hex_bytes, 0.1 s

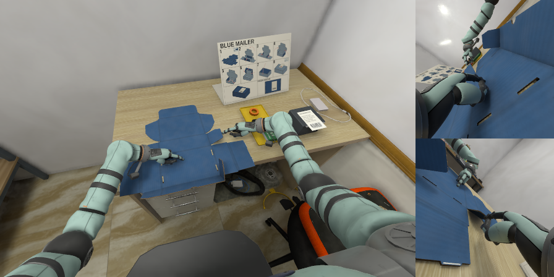R 136 602 472, -38 92 10, -89 -39 24, 0, tips 28 66 80, 28 95 101, 5 34 53. L -143 626 344, 26 96 10, -89 28 -36, 0, tips 28 -66 79, 24 -91 102, 5 -33 54. Base. Head -12 47. Camera 620, 2 80 60, 100 -2 0

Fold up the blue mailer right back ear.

7DF7B085F8197FE802FFF800800800800800800800800800800800800800800800FFF800800800800800800800800800800800800800800
